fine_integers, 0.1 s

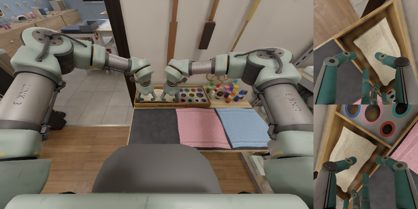R 580 -80 69, 28 0 -96, -96 -1 -28, 51, tips 0 -33 147, 29 17 147, -29 17 146. L 580 59 73, 28 0 -96, 96 0 28, 51, tips 0 33 147, 29 -17 147, -29 -17 147. Base. Head 0 49. Camera 105 0 541, 66 0 -75, 0 -100 0
58042,-7970,6940,-20789,20632,-2895,5130,0,-3343,14671,2930,1688,14658,-2925,1675,14650,58026,5914,7267,20673,20726,2973,5111,0,3346,14662,2921,-1682,14678,-2910,-1658,14655,0,0,0,-5,8486

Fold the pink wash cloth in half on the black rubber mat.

57402,-8079,9390,-21039,20881,-2451,5556,0,-3643,14671,3093,1806,14657,-3061,1714,14648,57390,5996,9621,20927,20979,2535,5564,0,3646,14662,3057,-1778,14673,-3059,-1803,14652,-5,1,1,-10,8487
